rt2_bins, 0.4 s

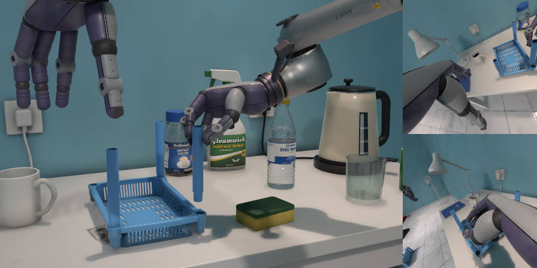R 657 57 175, -26 77 -58, 93 37 8, 13, tips 17 37 136, 24 67 138, 5 65 137, -11 27 71. L 553 309 261, 0 0 -100, -99 -12 0, 106, tips 17 12 136, 28 -115 137, 5 -116 138, -18 -116 134. Camera 105 503 310, 76 -62 -18, -63 -77 -1

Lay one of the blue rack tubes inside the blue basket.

0 141 130 128 80 97 148 254 128 128 128 128 128 128 128 128 128 128 128 128 128 128 128 128 128 128 0 128 128 128 128 128 128 128 128 128 128 128 128
